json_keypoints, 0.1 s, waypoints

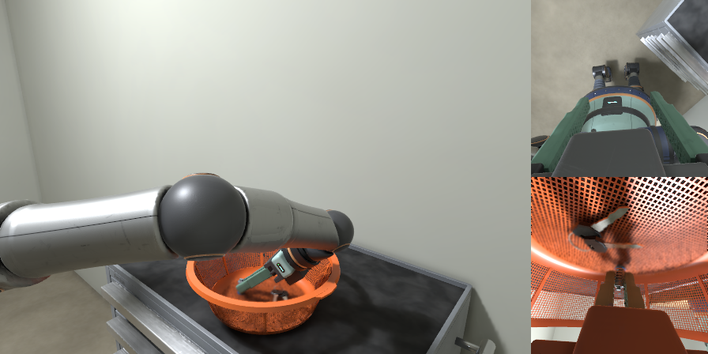R 253 -549 27, 38 64 -67, -86 50 0, 11. L 282 -39 374, 0 0 -100, 0 -100 0, 80. Camera -359 -557 426, 96 -5 -28, -5 -100 0
{"right": {"points": [208.0, -625.7, 106.9, 266.7, -556.5, 26.8, 239.8, -540.9, 26.7]}, "left": {"points": [281.5, -38.9, 494.0, 281.6, -89.2, 374.1, 281.5, 10.8, 373.9]}}

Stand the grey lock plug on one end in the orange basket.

{"right": {"points": [208.4, -624.9, 104.9, 276.6, -562.3, 23.9, 229.9, -535.0, 23.7]}, "left": {"points": [281.9, -39.5, 494.0, 281.9, -89.7, 374.1, 281.8, 10.3, 373.9]}}
